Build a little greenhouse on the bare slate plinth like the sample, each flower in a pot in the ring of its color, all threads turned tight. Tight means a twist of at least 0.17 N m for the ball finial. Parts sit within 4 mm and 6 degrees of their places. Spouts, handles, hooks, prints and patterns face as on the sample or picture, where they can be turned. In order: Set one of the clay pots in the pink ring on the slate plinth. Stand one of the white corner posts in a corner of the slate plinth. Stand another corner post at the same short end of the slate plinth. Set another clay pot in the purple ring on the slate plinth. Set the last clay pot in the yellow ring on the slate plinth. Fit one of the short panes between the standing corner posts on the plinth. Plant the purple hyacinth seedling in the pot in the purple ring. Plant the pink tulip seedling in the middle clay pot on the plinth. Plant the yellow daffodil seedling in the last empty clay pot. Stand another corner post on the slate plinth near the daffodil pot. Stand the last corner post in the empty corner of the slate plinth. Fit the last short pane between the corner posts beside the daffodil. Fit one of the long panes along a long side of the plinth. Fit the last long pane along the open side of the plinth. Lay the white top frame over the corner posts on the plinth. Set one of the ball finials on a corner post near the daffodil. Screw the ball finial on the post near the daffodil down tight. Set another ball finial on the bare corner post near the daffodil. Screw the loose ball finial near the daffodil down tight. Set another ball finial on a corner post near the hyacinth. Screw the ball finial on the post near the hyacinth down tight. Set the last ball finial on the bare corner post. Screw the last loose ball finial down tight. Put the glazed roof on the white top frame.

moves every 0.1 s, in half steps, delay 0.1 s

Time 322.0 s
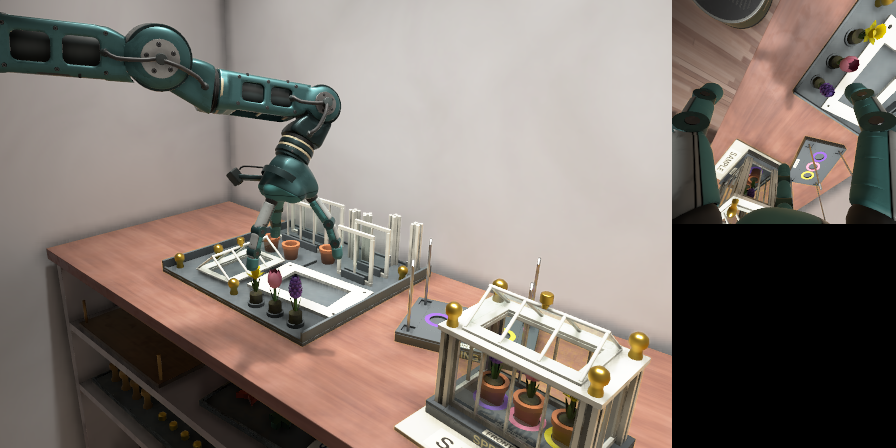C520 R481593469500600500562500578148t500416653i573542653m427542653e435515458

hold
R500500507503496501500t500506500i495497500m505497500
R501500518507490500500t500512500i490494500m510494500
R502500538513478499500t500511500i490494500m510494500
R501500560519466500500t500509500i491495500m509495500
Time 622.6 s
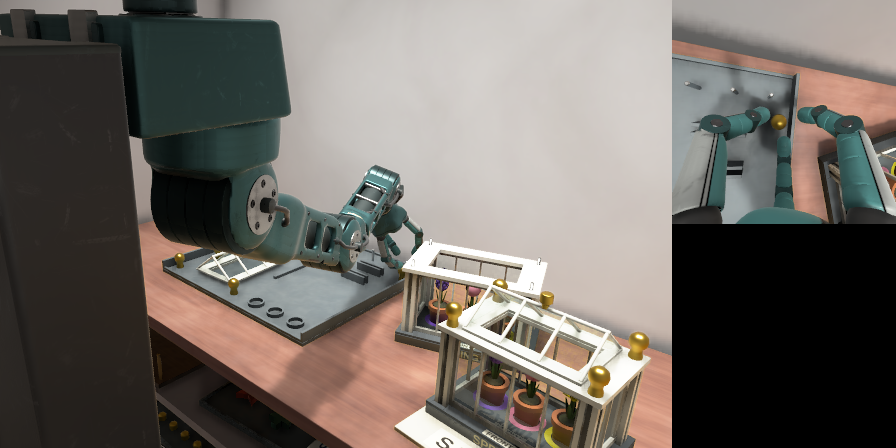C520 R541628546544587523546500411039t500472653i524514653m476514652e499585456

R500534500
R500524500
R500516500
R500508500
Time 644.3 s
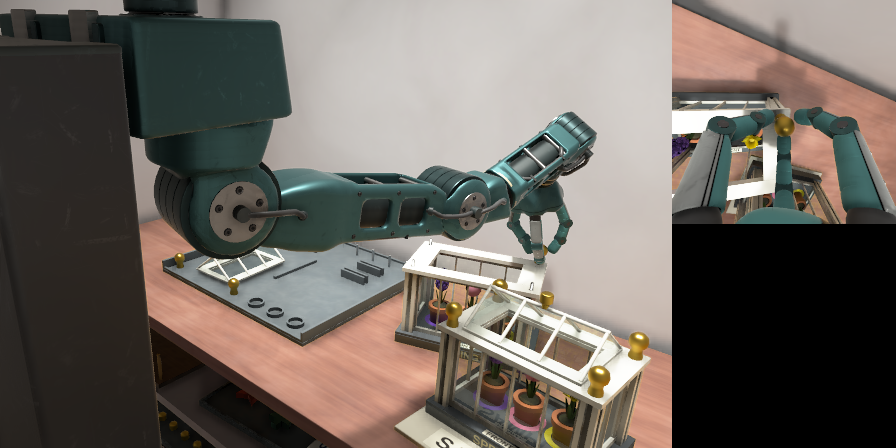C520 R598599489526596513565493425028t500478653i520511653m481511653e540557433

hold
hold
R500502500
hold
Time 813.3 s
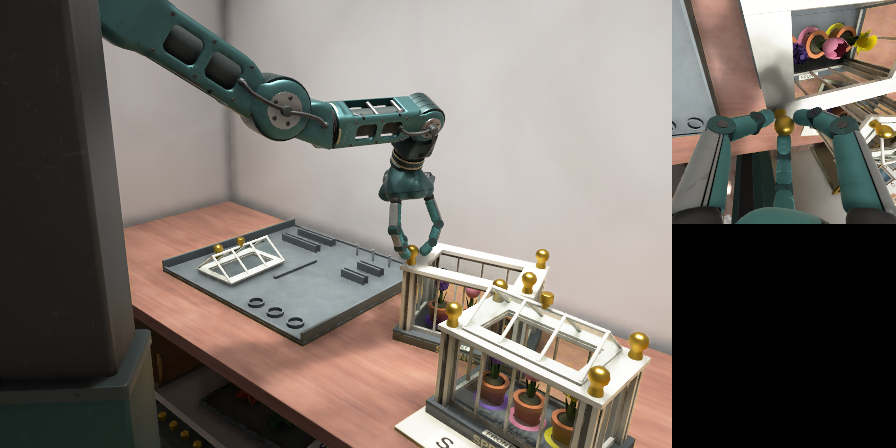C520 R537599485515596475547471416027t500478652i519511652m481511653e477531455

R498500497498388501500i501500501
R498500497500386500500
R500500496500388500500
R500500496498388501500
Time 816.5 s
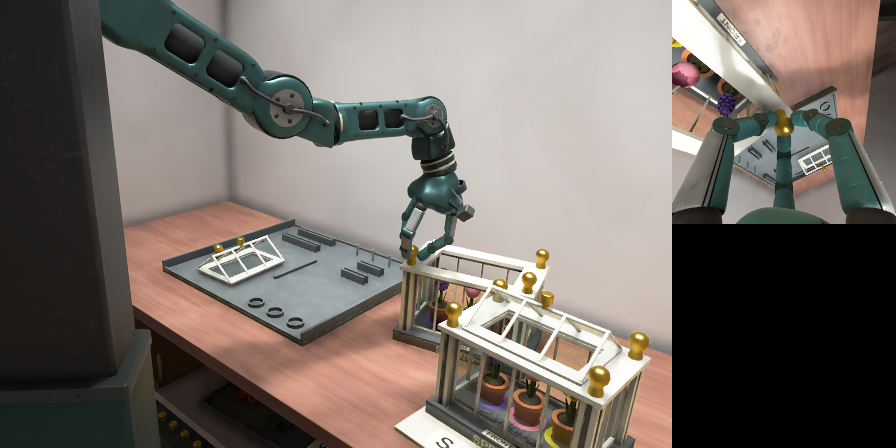C520 R537599485472596505405471515020t500482652i515509653m484510653e478530455

R501498497500564500500t500505498m509495496
R500498496500582500500
R498498497500602500500
R497498495498610501500t500506497i491495495m510494495
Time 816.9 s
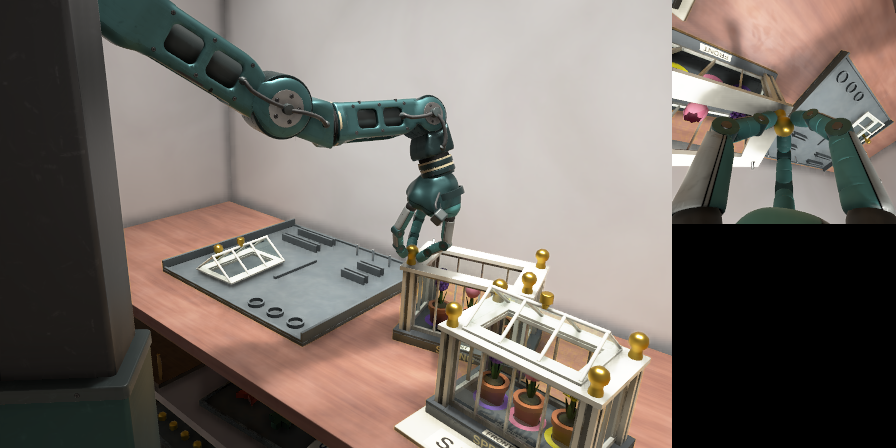C520 R537599484478596519426471561020t500482652i515509652m484509653e478531455

R497498495498610501500t500507497i490495495m511493495
R495498496498612501500t500508497i489494495m512493494
R495498496500612500500
R496498498500612500500t500507497
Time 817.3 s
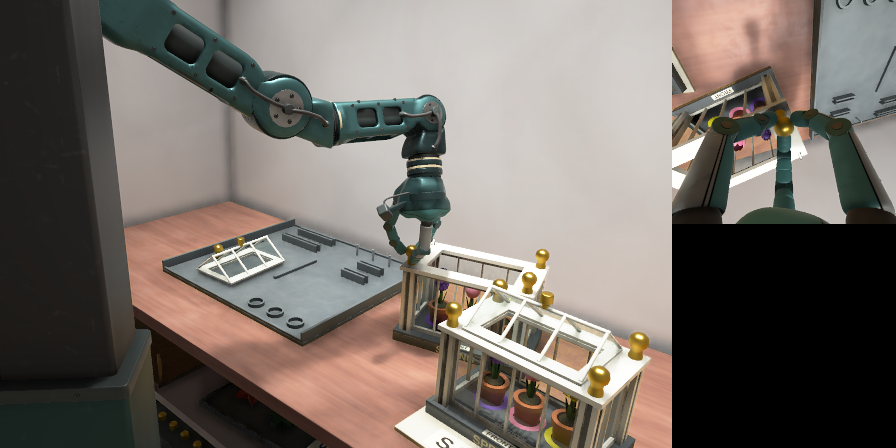C520 R537599484498596528493472596019t500482652i515509652m484509653e478531456

R496498498500612500500
R495498499501612502500
R495498499501612502500
R496498500501612502500
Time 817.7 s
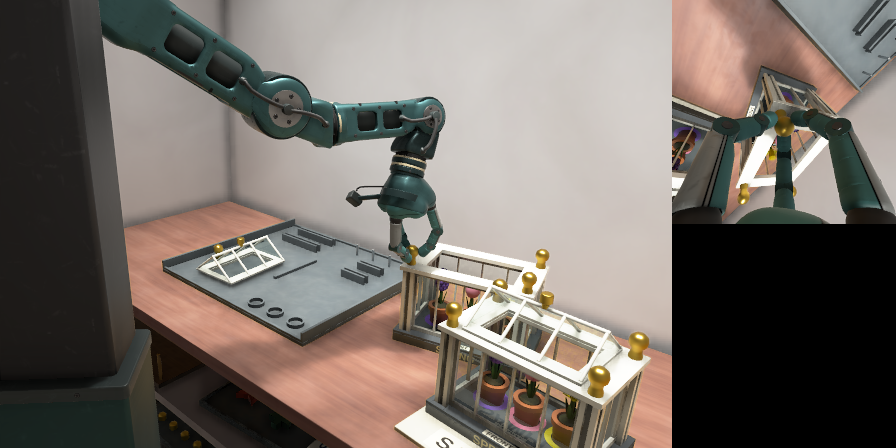C520 R536599485520596521564471571019t500482652i516509653m484509653e478531456

R496498500501614502500
R496498500501614502500
R498498501501612502500
R498498501500612500500
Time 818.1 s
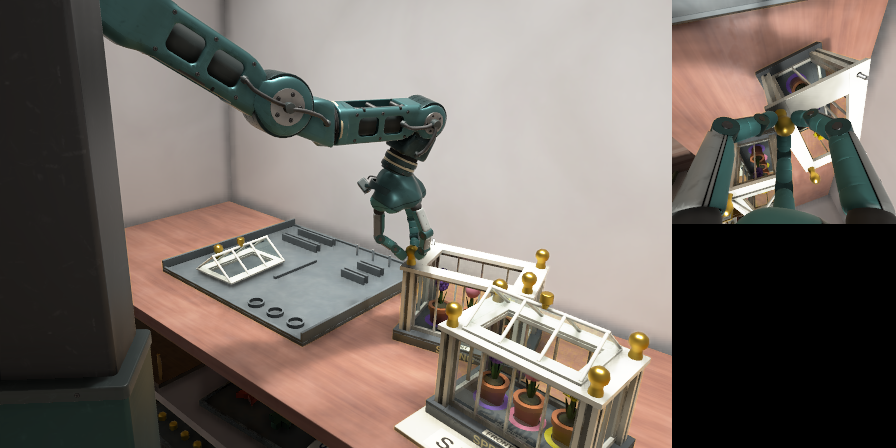C520 R536599485528596500596472503019t500482652i516509653m484509652e478530456

R498498501502612499500
R498498501502612499500
R500498500503614501500i488494494
R501498502502614499500
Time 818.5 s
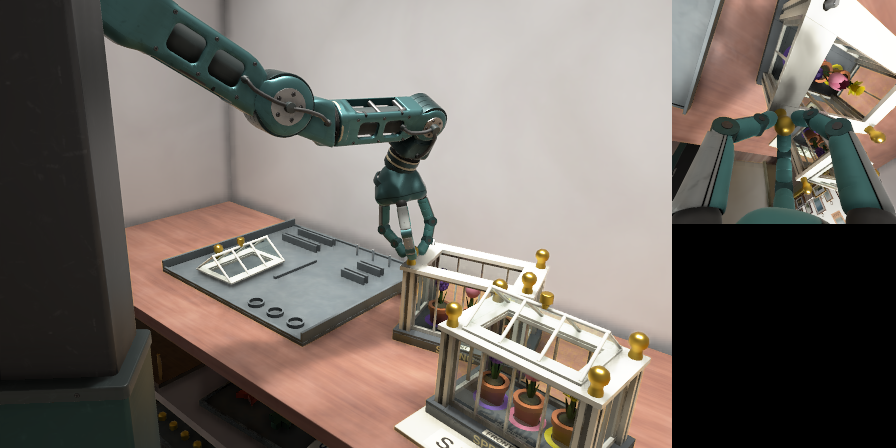C520 R537599485520596479569471434019t500482652i516509653m485509652e478530456

R501498502502614499500
R501500502502612499500
R502500499502612499500
R502498499501612497500
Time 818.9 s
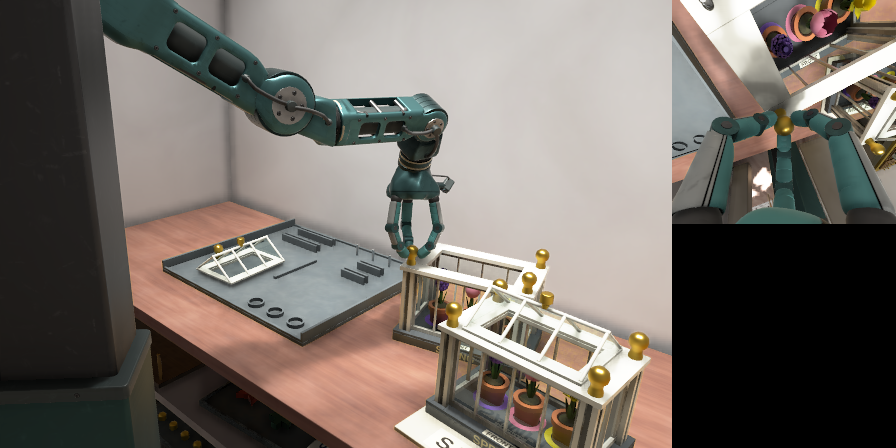C520 R537599485498596471499471404019t500482652i516509653m485509652e478529456

R502498499501610497500m510494495
R502500499501594497500
R502498499502574499500
R502498499502542499500
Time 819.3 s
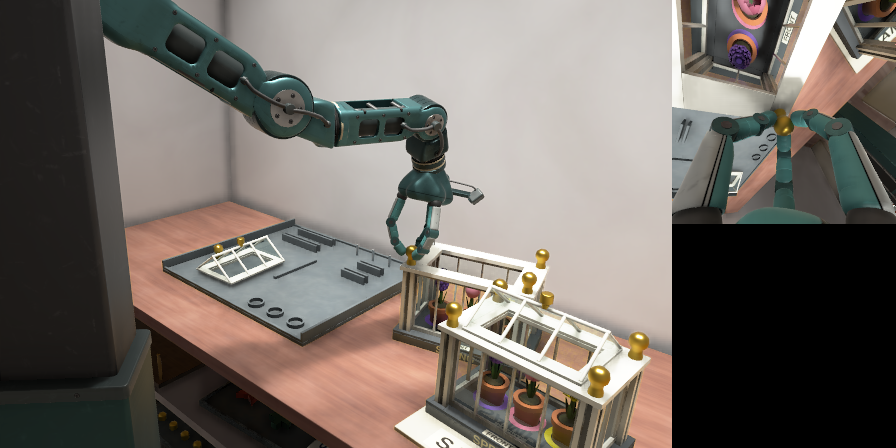C520 R537599485480596479436471429019t500481652i515509653m485509652e478530455

hold
R500498500499502498500
hold
hold
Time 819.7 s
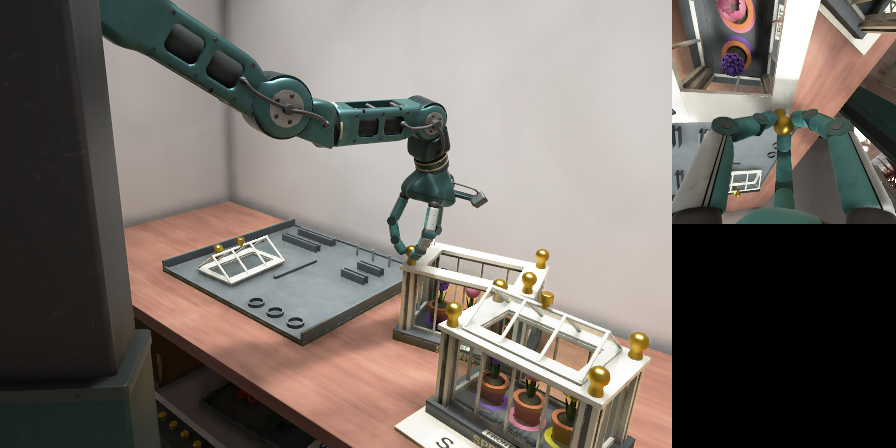C520 R537599485478596482427472437019t500481652i515509653m485509652e478531455

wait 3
R498496501
hold
hold
R498498501500494500500t500506497i492495495m507495496
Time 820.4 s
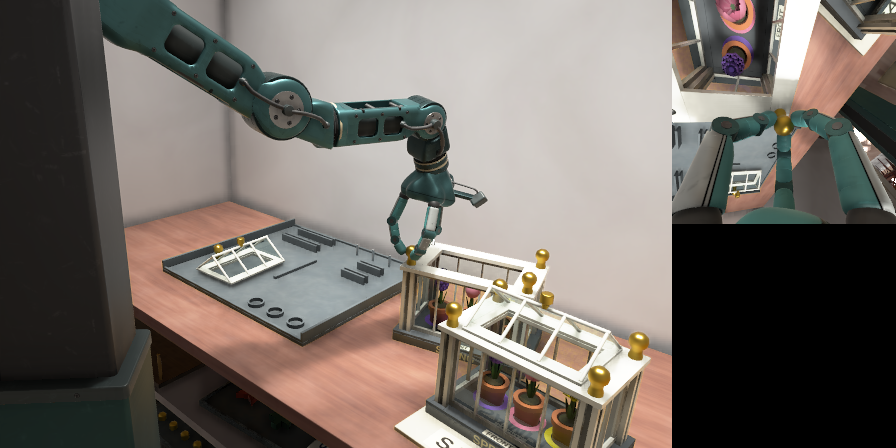C520 R537599485478596482428472437019t500481652i516509653m485509652e478531455

R498498501500486500500t500502499i497498499m502498499
R498498501500474500500t500499500i501500500m499500500
R498498501500462500500t500499500i501501500m499501500
R498498501500448500500t500498500i501501500m498501500
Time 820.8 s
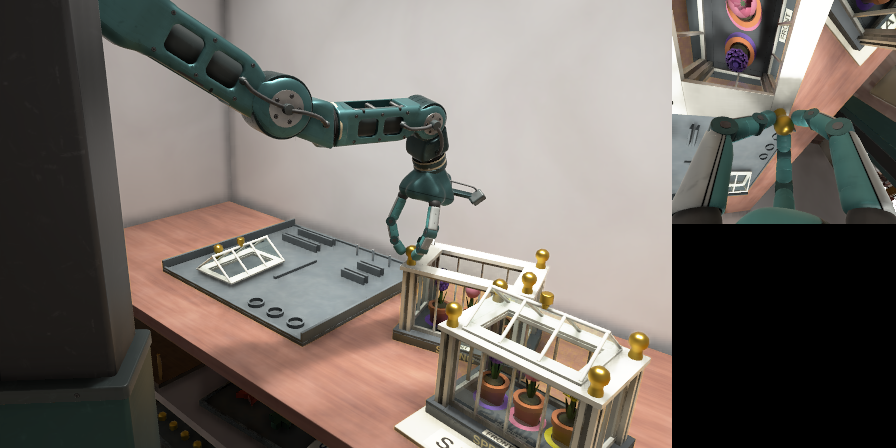C520 R537599485481596479437472428022t500480652i517510653m484509653e478531455

R497500499500436500500t500498500i502501500m498501500
R496502500500416500500t500498500
R496502500500398500500t500499500i502501500m498501500
R496502500500388500500i501501499
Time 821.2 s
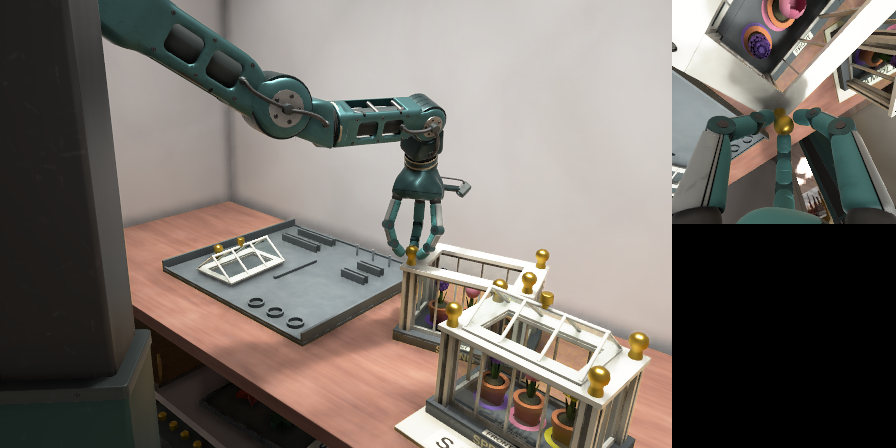C520 R537599485494596472482471406027t500478652i519511653m482510653e478531455

R496500498500388500500
R496500498500388500500
R496500498501388502500
R498500497501388502500
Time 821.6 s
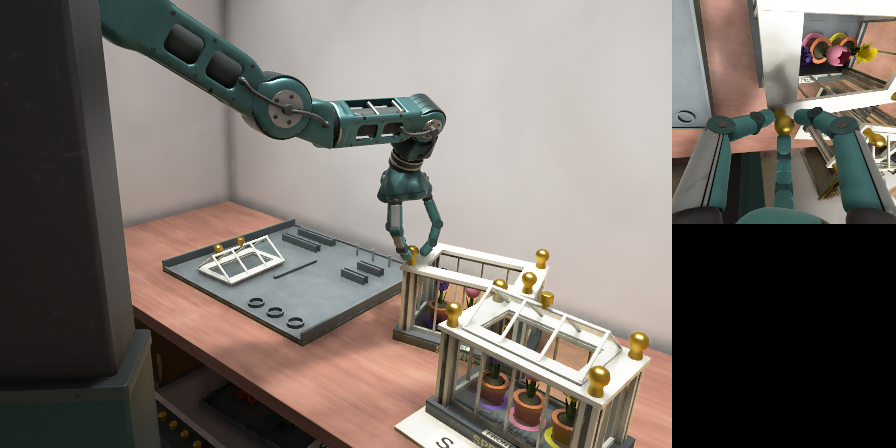C520 R536599485517596477556471422028t500478652i520511652m481511653e478531455

R500498496500388500500
R498500497500388500500
R498500497500388500500
R501500497500388500500
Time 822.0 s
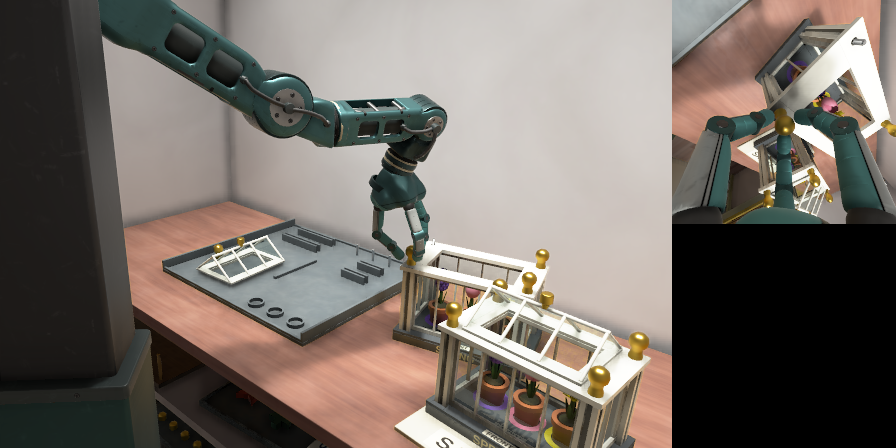C520 R536599485528596496595472487028t500478652i520511652m481511653e478530455

R501498497500388500500
R501498497500386500500
R501500497500388500500
R502500499499388498500
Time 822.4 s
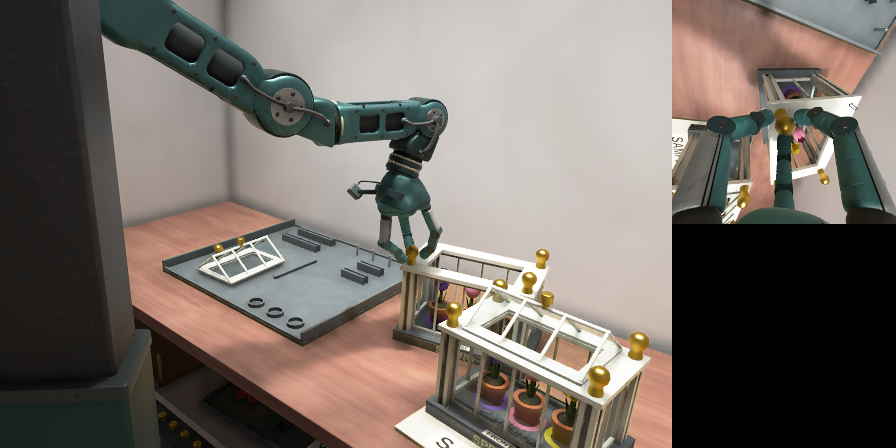C520 R537599484522596518575471560028t500478652i520511652m481511653e478530455

R503500501499388498500
R503500501500388500500
R503500501500386500500
R503500501500386500500
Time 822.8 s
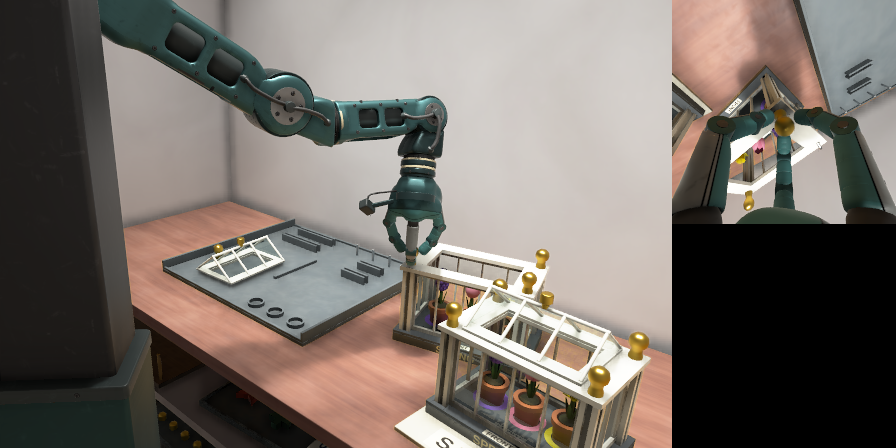C520 R537599484502596529508471595028t500478652i520511652m481511653e478530456

R503500501500388500500
R504498502500388500500
R502500503499388498500
R500500504501388497500
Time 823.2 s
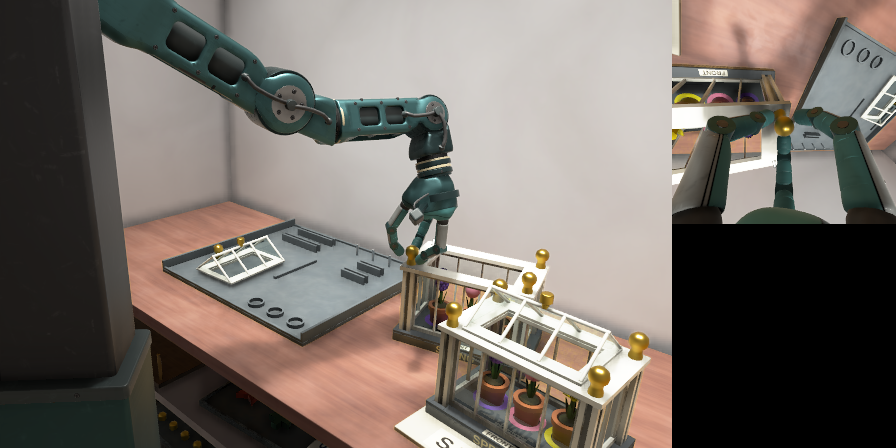C520 R537599484480596521436471571028t500478652i520511652m481511653e479529456

R499500503502392499500
R501500502500406500500
R501500502500428500500
R501500502502460499500
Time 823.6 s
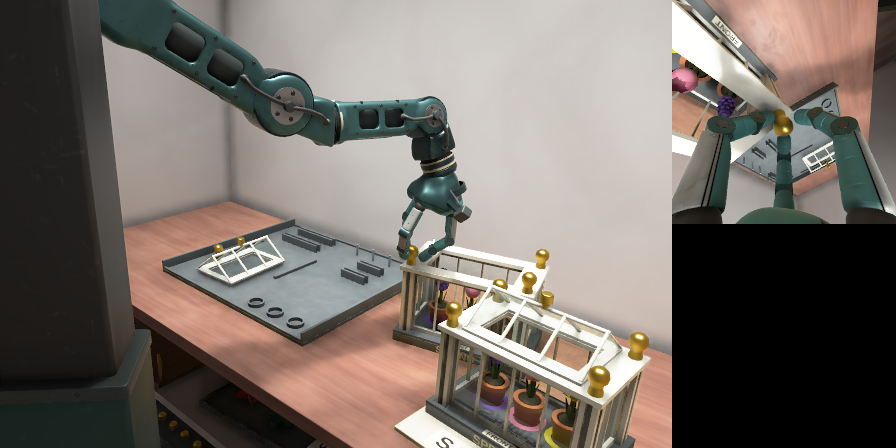C520 R537599485471596503405471511028t500478652i520511652m481511653e478530456

R500500500502486499500
R499500498500498500500
hold
hold
R500500500500504500500t500502500i498499500m503498500
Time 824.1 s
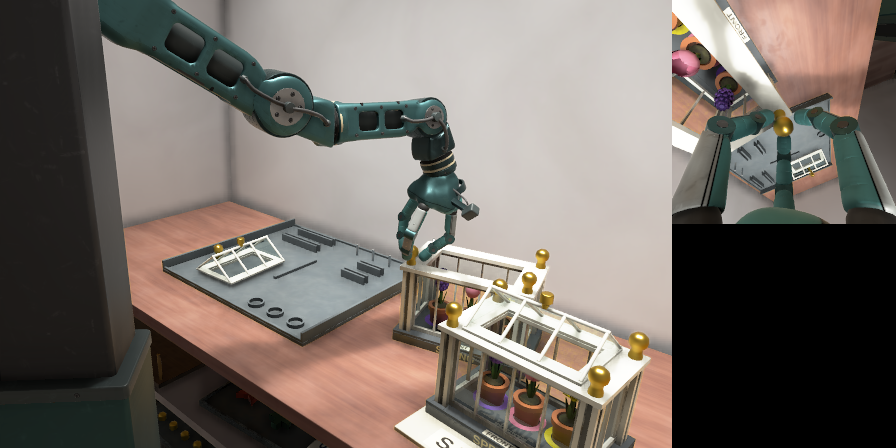C520 R537599485471596500404471500028t500478652i520511652m481511653e478530456

R500500500500506500500t500505500i496498500m505497500
R500500500500510500500
R499500498500514500500t500505500i496498500m501499499
R499500498500528500500t500501500i499500500m502499499
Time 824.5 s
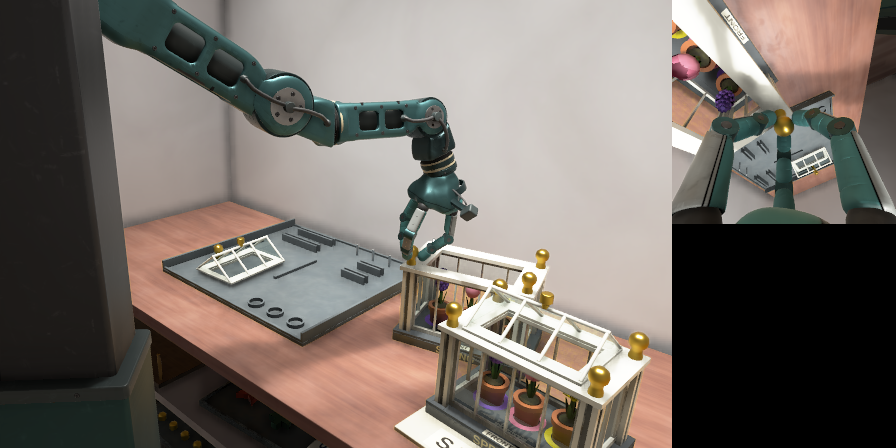C520 R537599485471596502404471505022t500481653i517510653m483510653e478530456

R499500498500542500500t500504498i496497498m507496497
R499500498500554500500t500507497i492495496m512493495
R498498497500564500500t500508496i491495495
R497498495500584500500
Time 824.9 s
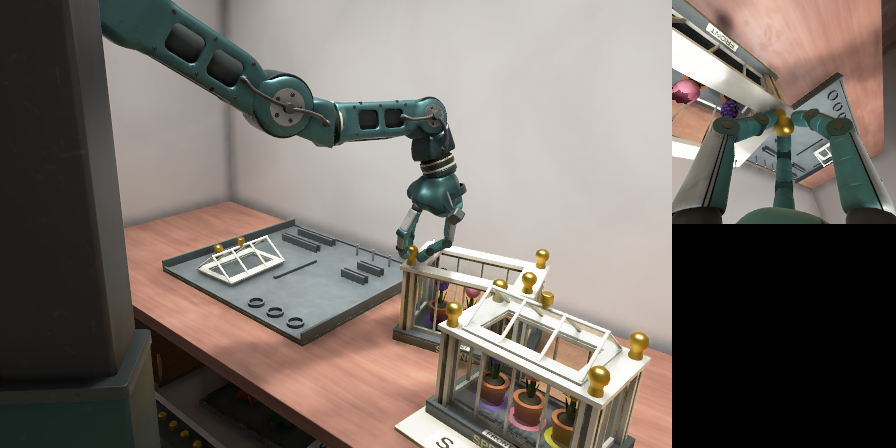C520 R537599485473596511411471535020t500482653i516509652m485509653e478530456

R495498496500602500500m510494495
R495498496499610503500
R496498498499610503500t500509496i491495495m512493494
R495498499498612501500
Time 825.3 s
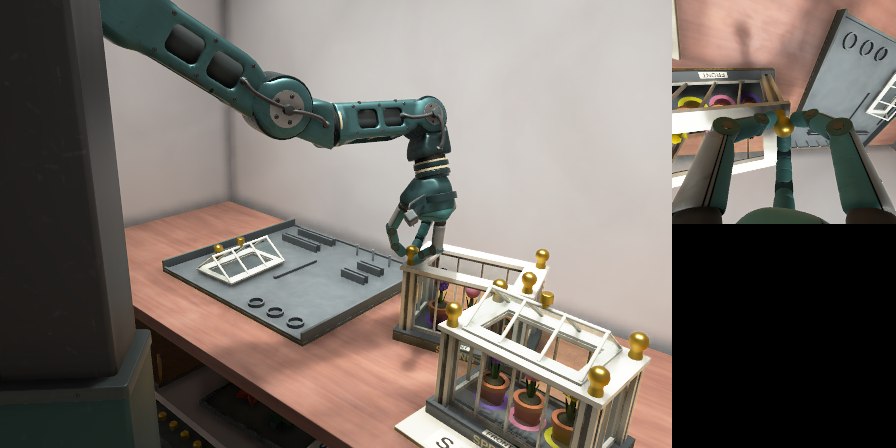C520 R537599485486596526456470585019t500482652i515509652m485509653e478531455

R495496499500612500500
R495498499500612500500
R496498500501612502500
R494496501501612502500
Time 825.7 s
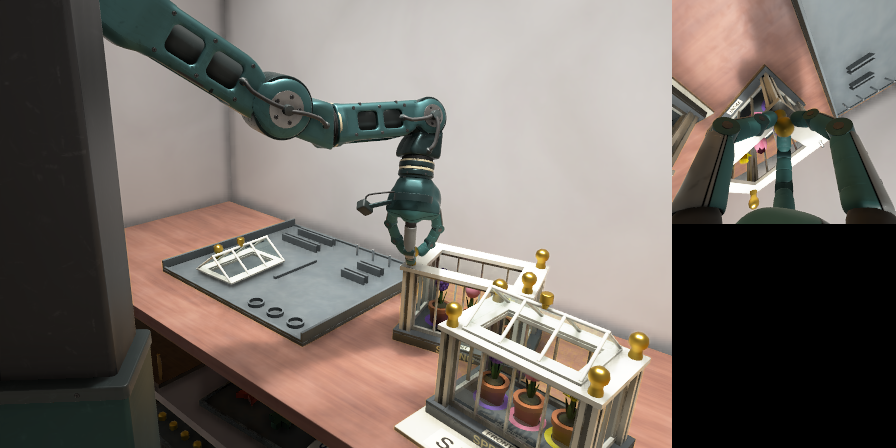C520 R537600485510596528532471590019t500482652i515509652m485509653e478531455

R497496502501612502500
R497498502500612500500
R497496502500612500500
R498496504501612502500
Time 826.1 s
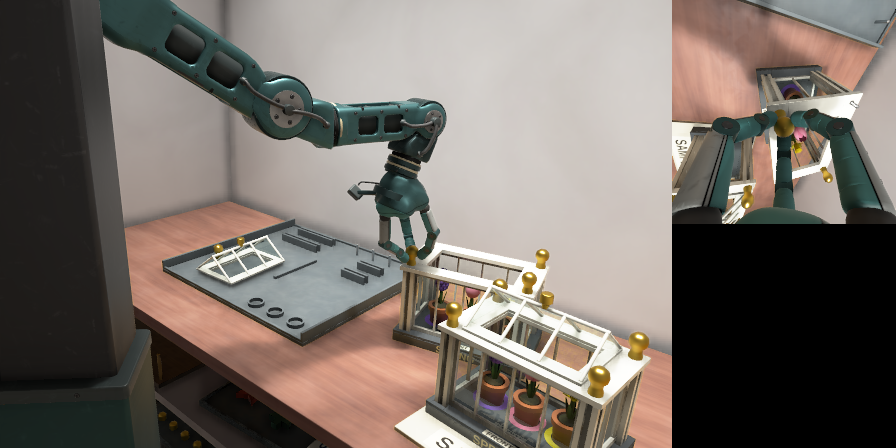C520 R537600485527596512587470539019t500482652i516509652m485509653e478531455

R499498503501612502500
R499498503500612500500
R500496504500612500500
R502496503502612499500
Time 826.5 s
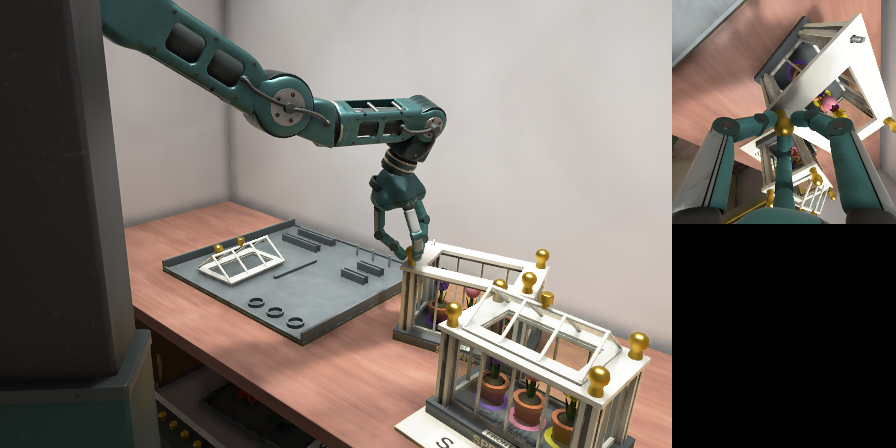C520 R537600485527596489589471465019t500482652i516509652m485509653e478530456

R502496503502614499500
R503496501502612499500
R503496501502612499500
R503498501500612500500
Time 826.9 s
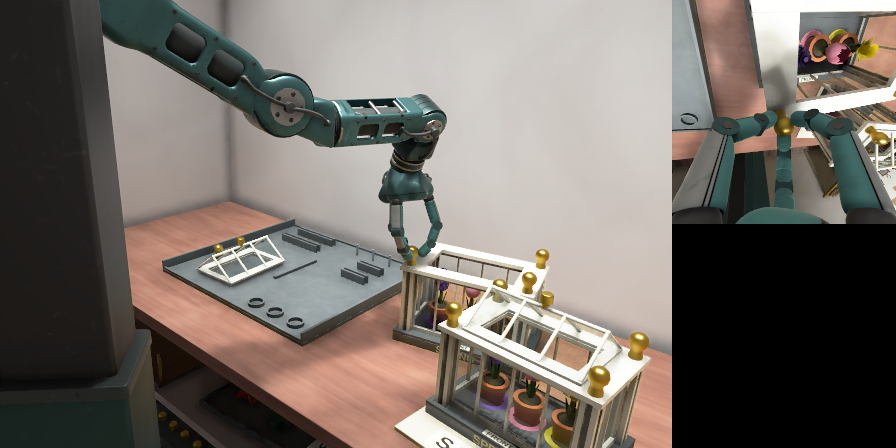C520 R537600485511596473536471411019t500482652i516509652m485509653e478530456

R504498500500612500500
R503496498500612500500
R503496498499610498500
R503498498499594498500
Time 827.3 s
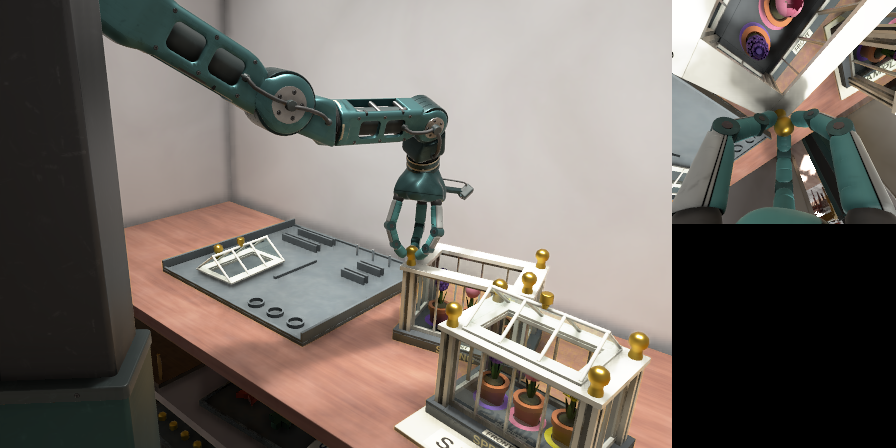C520 R537600485487596474461471413019t500482652i516509652m485509653e479529456

R502498499501572497500
R501496497501540497500
hold
R500498500
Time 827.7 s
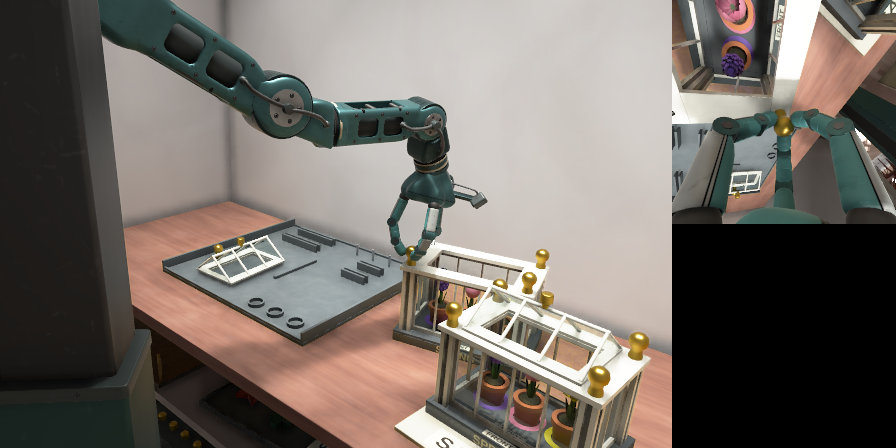C520 R537600485478596482427472438019t500482652i516509652m485509653e478530455

hold
R500496500500500500500
hold
Rt500507497i493495497m508495496
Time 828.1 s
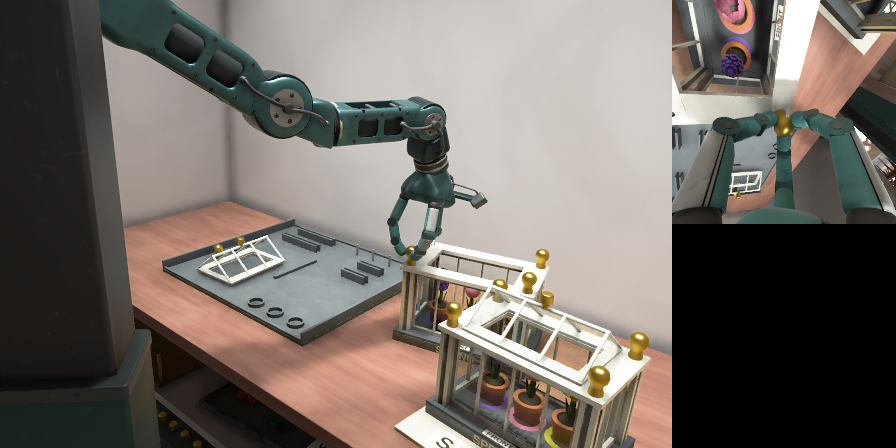C520 R537600485478596482427471438019t500482652i516509652m485509653e478530455

R500496500500494500500t500502499i498498499m503498499
R500496500500486500500t500499500i501500500m499500500
R498498501500474500500t500499500i501501500
R498498501500460500500t500498500i502501500m499501500
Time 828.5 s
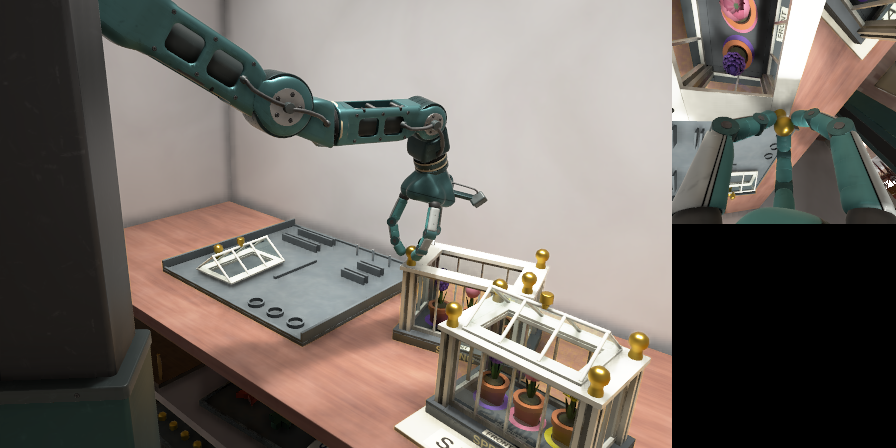C520 R537599485479596480431471433022t500480653i517510652m483510653e478530456

R497500499500448500500t500498499m499501499
R497502499500436500500i502501499
R495502499498416501500t500499500i500500499m499501499
R493500500498398501500i501500500m498501500
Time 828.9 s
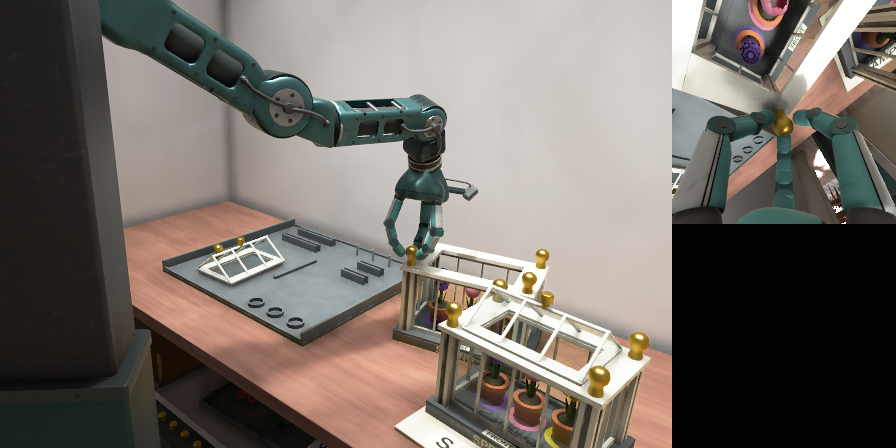C520 R537599485489596473464471411026t500478652i518511652m482510653e478530455

R496500500501390502500
R496500500501388502500
R497500499501388502500
R496500498500388500500
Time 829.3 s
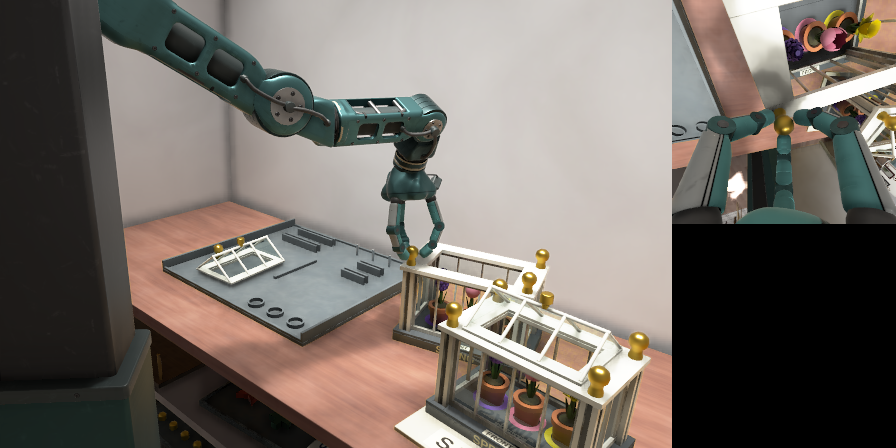C520 R537599485511596473538471412028t500478652i519511652m481511653e478530456

R498500497500388500500
R497500495501388502500
R498498497501386502500t500499500
R500498496500386500500
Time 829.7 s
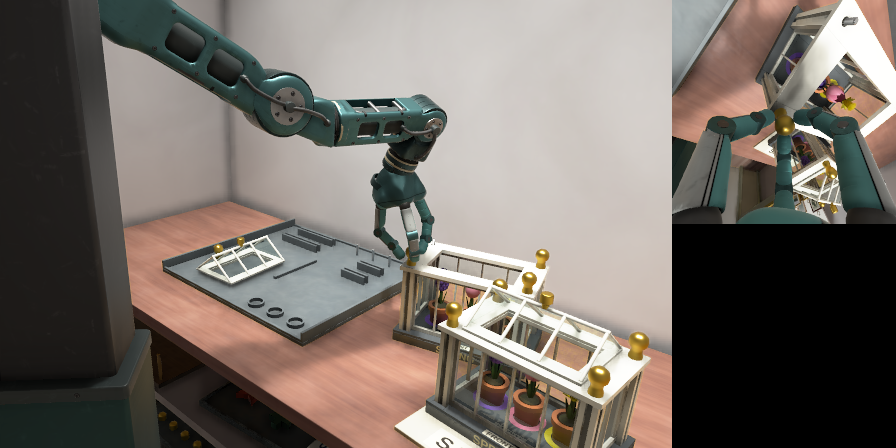C520 R536599484526596490590472467028t500478652i519511652m481511653e478530456

R501500497500388500500
R501500497500388500500
R501500497500388500500
R501500497500386500500
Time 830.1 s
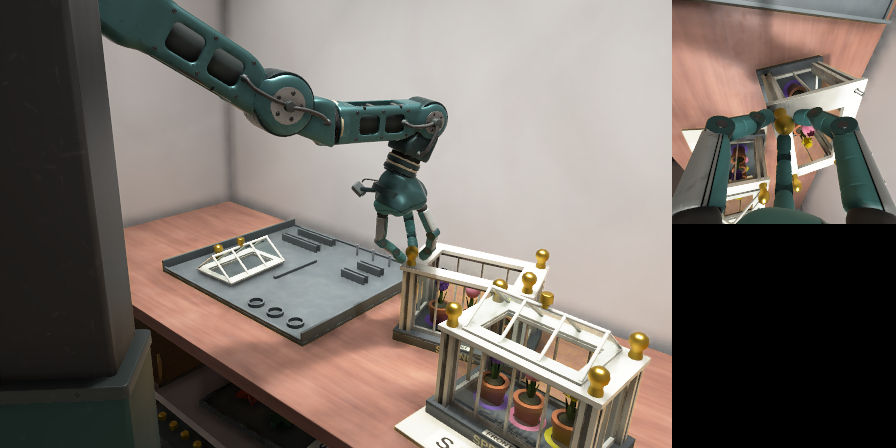C520 R537599484525596513586471543028t500477652i519511652m481511653e478530456

R502500499500388500500
R502500499500388500500
R503500501500388500500
R503498501500386500500
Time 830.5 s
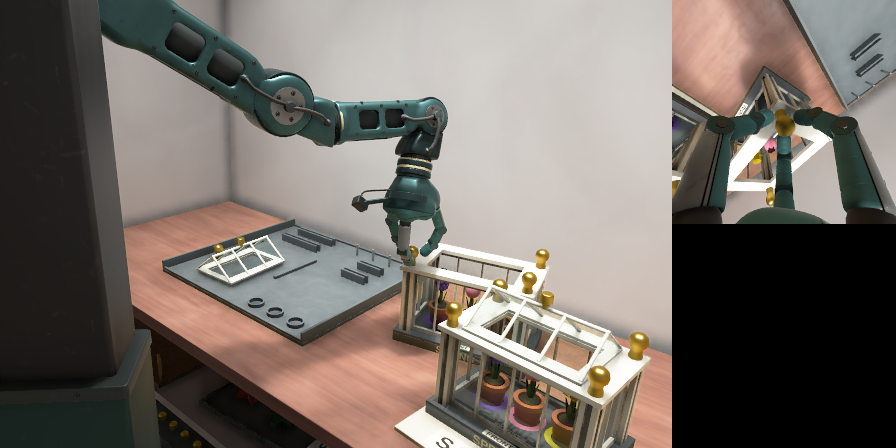C520 R537599484508596528528471592028t500477652i519511652m481511653e478530456

R504498502500386500500
R503500501500388500500
R501500502500388500500
R502500503501388497500
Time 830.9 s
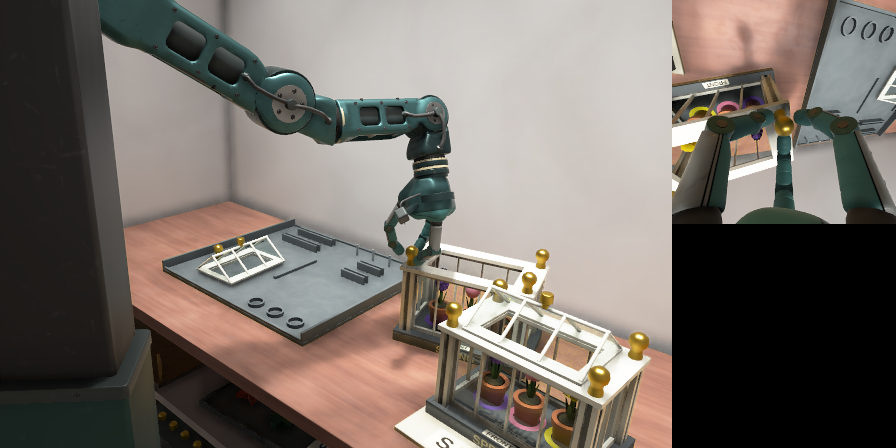C520 R537599484484596525452471583028t500477652i519511652m481511653e479529456

R502500503502388499500
R502500503500390500500
R502500503500406500500
R499500503502428499500
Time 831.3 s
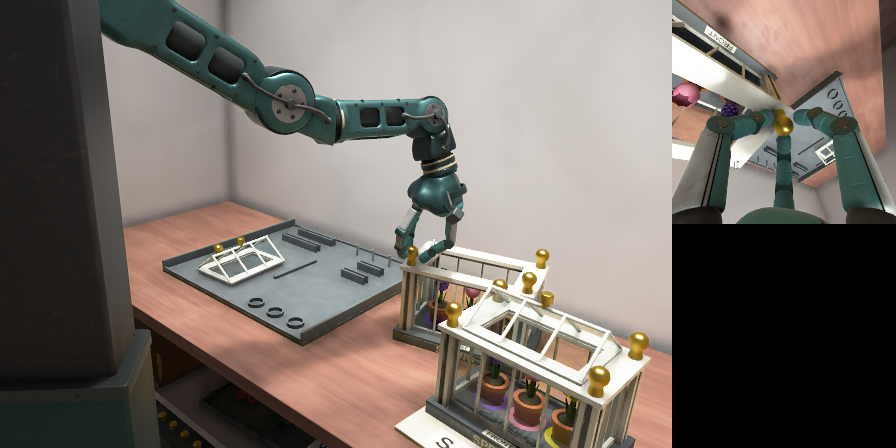C520 R537599485471596507408470524028t500477652i519511652m481511653e479529456

R500500500502460499500
hold
R499500498500498500500
hold
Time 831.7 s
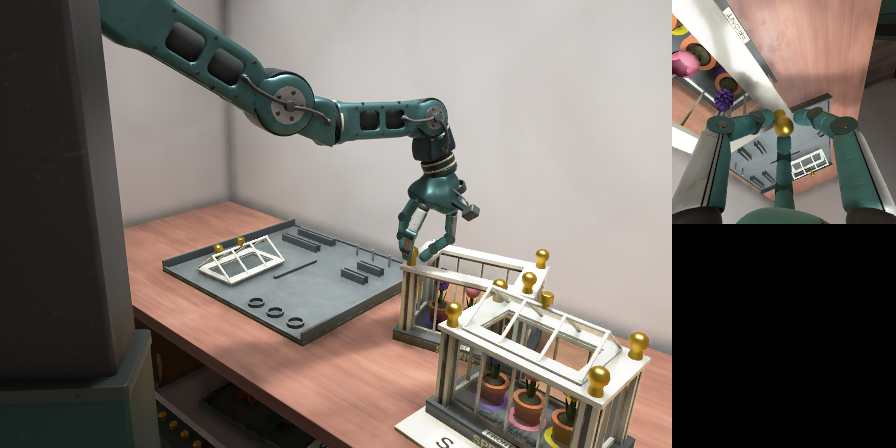C520 R537599484471596500404471500028t500477652i519511652m481511653e479529456

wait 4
R498502501
hold
hold
hold
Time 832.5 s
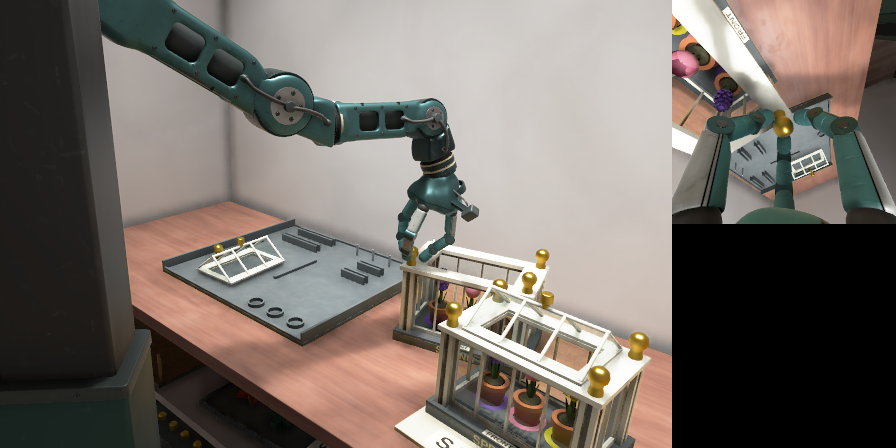C520 R537600485471596500404471500028t500477652i519511652m481511653e478530456

R500500500500502500500t500505500i497498501m505497500
R500500500500506500500
R499498498500510500500t500505500i496498500m505497500
R499498498500516500500t500499500i495497500m501499500
R501500497500528500500t500502499i498499499m503499499
